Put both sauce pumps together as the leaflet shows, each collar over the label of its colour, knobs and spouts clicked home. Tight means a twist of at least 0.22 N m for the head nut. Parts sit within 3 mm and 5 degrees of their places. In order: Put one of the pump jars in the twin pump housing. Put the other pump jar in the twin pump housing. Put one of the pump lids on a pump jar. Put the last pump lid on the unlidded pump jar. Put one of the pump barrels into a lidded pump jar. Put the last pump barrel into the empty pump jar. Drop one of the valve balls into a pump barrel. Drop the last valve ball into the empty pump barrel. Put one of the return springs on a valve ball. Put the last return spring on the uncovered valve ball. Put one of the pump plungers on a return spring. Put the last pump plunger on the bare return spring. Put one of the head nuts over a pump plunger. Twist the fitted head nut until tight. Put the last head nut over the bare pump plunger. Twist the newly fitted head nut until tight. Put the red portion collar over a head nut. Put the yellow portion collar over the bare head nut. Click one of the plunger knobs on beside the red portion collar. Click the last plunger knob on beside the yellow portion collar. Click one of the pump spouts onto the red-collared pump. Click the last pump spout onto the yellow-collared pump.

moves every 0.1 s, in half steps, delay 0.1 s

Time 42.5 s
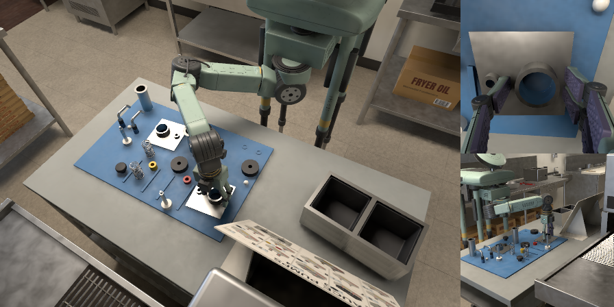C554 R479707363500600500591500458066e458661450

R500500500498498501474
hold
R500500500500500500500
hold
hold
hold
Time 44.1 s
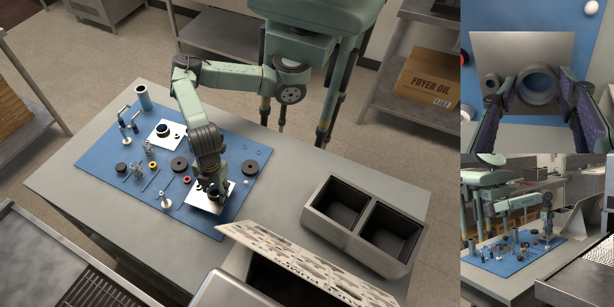C554 R479701363500600500591500459050e459658450

hold
hold
R518482498501510502500
R537464494501520502500
R559454491500528500500
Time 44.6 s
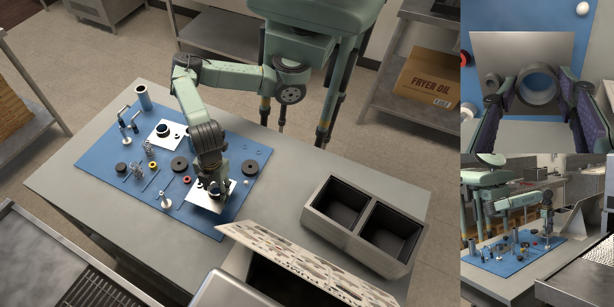C554 R482697363500600500589500454050e459657449

R573454487500534500500
R580458482500536500500
R583462480500536500500
R585464479500538500500e526468453
R584466477500538500500e523482445
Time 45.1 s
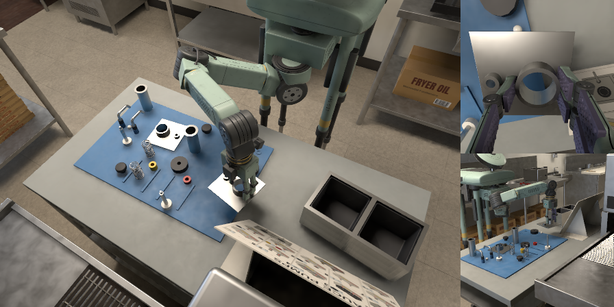C554 R502687359500600500570500429050e465645441

R582470476500536500500e526482446
R584472474500536500500e528490438
R586474473500536500500e531492435
R585476472500536500500e533500432
R586478471500536500500e543490435
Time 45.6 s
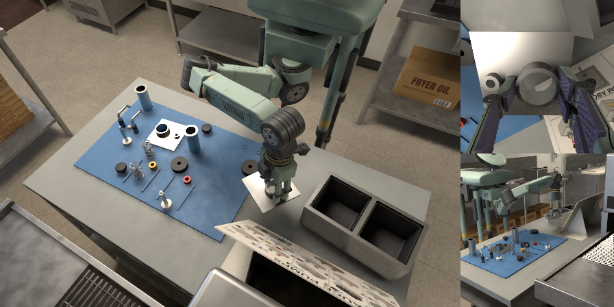C554 R524680352500600500542501409050e473641425

R587480468500536500500e546492435
R586480466500538500500e549494433
R586484466500538500500e552494438
R585488464499536498500e556502436
R585488464498536501500e561502440
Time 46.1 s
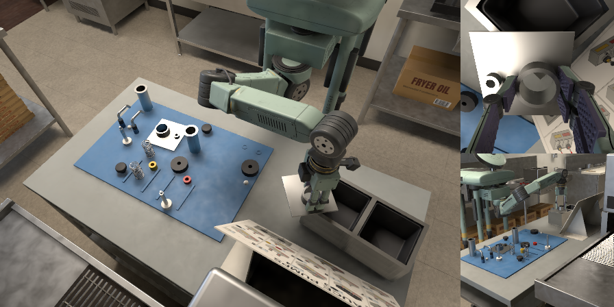C554 R547675343500600501509501400050e486640406

R584490463498536501500e566492448
R584492460500536500500e569498449
R581494460499536498500e570508446
R582498457499536498500e574506452
R581502455498536501500
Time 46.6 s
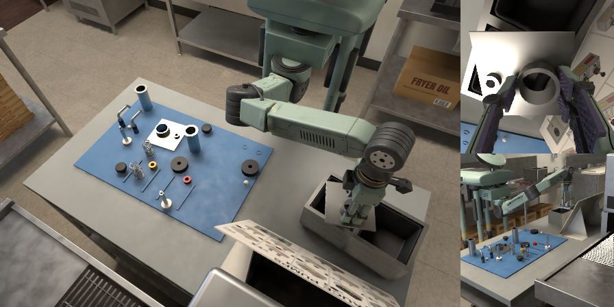C554 R569674332500600501475501403050e504640391

R579502456498536501500
R575506457497534499500
R567510457499534498500
R553514464499528498500
R541514472499520498500
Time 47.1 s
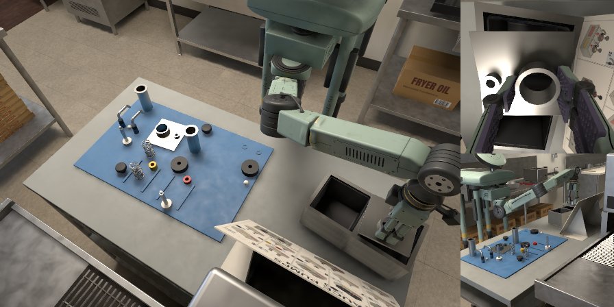C554 R589676321500600501445501416050e526641381

R525512480500514500500
R512510489500510500500
R504506495
hold
hold
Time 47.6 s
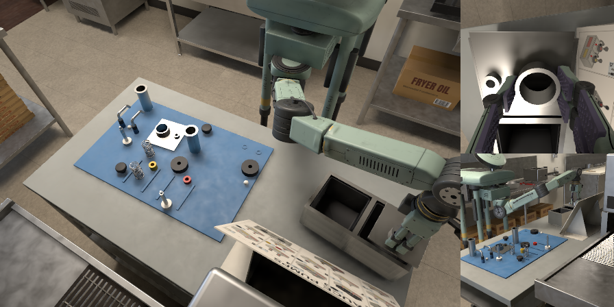C554 R594679317500600500437500422050e533643379

hold
R486500512
R476504521
R478506517
R490510510501500497500
R498512504
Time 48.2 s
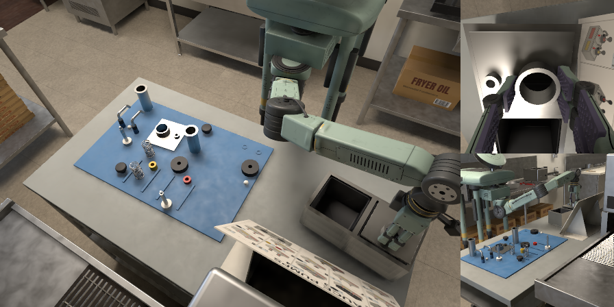C554 R591681320500600500437500422050e527642380

R498514501500502500519
hold
R500502500
hold
R500502500
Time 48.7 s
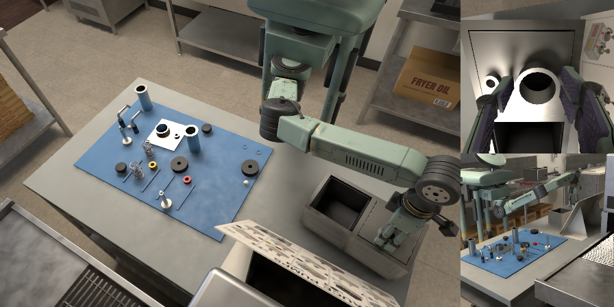C554 R590683320501600500437500423063e525643380

hold
hold
hold
R500476500
R496452505
R484446523500506500500
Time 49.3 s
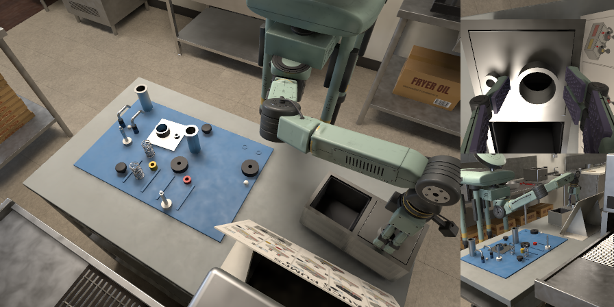C554 R590682320501600500437500423069e526643380

R469456543500512500500
R449468564500516500500e430490528
R433478576503518501497e411498536
R423486583503520501500e404492548
R423488583503520501500e408492557
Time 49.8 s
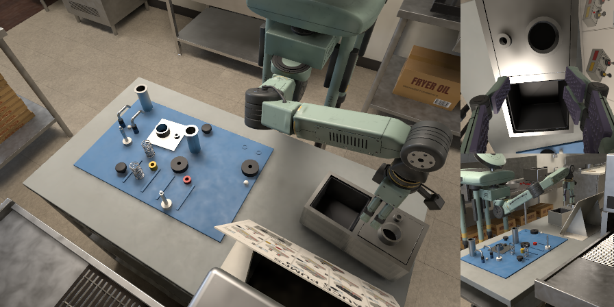C554 R580671333501600499429500430068e513638387

R424492580503520501500e412516548
R420496581503520501500e414522551
R417500578503520501500e419514562
R417500578503520501500e423508572
R416500576503520501500
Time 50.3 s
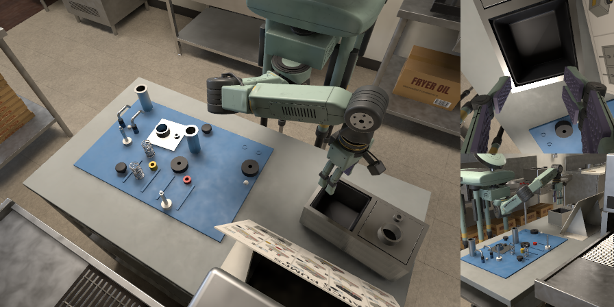C554 R560669354501600499417500444066e489640403

R413502575503520501500
R414504573503520501500e438506597
R411504572503522501500e444508603
R408506572503522501500
R409506569503520501500
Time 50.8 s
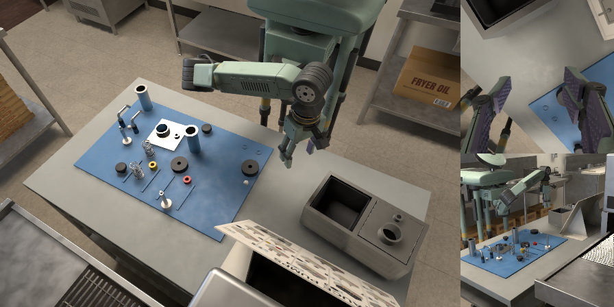C554 R537670374501600499408500461066e471642427

R408508567503520501500e462524605
R408508564503520501500e478508624
R407508563503520501500e490500635
R404508565501520502500e505494639
R406510561501520502500e509504624
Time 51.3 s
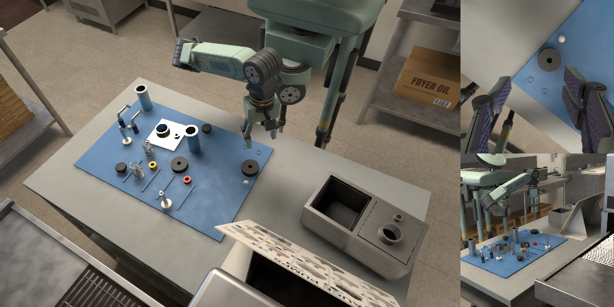C554 R512672392501600500402501479066e463647459

R405512559503520501500e517506619
R404512558502520499500e530498612
R403512556501520502500e535498602
R402514554501520502500e538498588
R401518553501520502500e537500576
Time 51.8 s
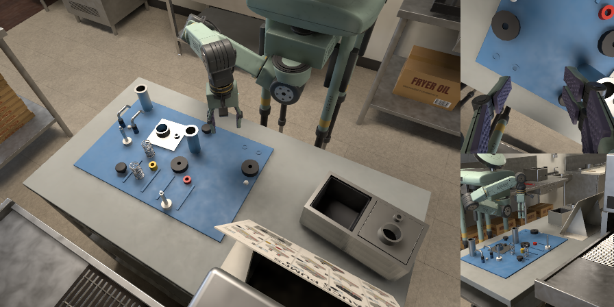C554 R487675408501600500400501497066e468648490

R403518549499520503500e525512558
R402520547499520503500e517518544
R399524547501520502500e524500539
R401526543501520502500e523494530
R398530542501520502500
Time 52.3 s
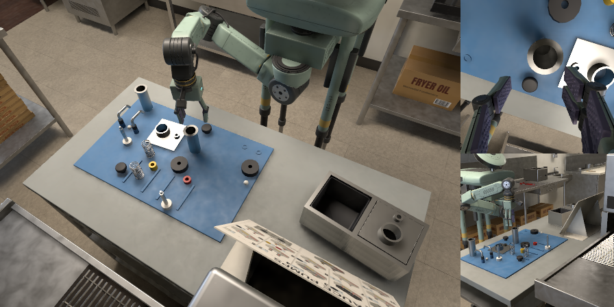C554 R461680421501600500401501516066e476650505

R402536537499520503500
R407542534499520503500
R415548528501518502500
R435550518501514502500
R456548510499512503500
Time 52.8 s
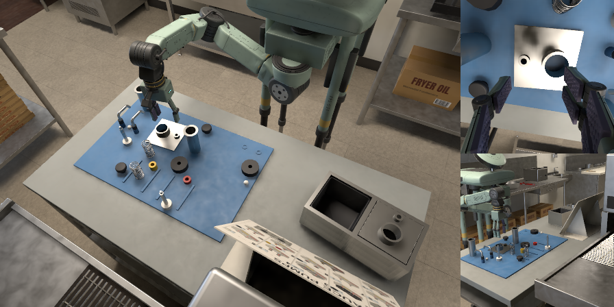C554 R436690432501600500406501533066e476655508

R476540504499508503500
R490528500501506502500
R496514498
hold
hold
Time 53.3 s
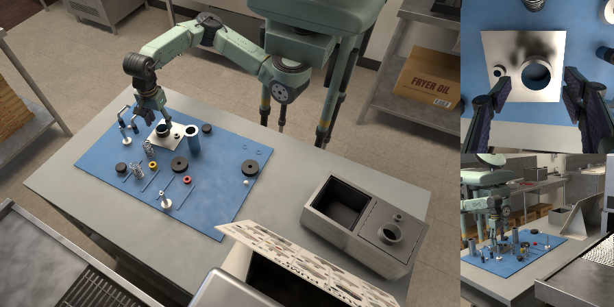C554 R429699433500600501408500540066e474659508

hold
R502516499
R503532498
R502538499
R502534499498500501500
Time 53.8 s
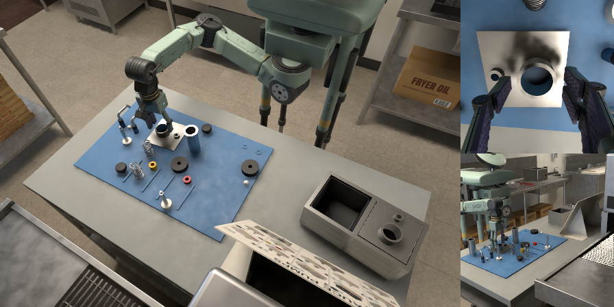C554 R430704433500600501408500540066e474661509

R500522500
hold
hold
R502498499500500500474
hold
R500500500
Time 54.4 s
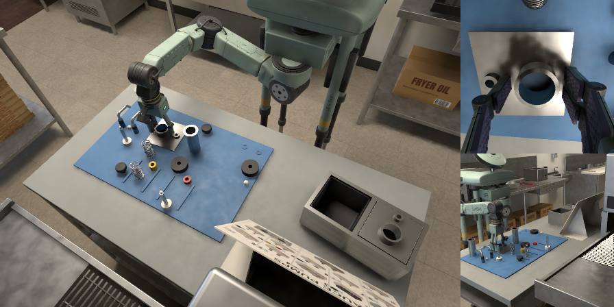C554 R430707433500600500408500540065e474663510

hold
hold
hold
hold
hold
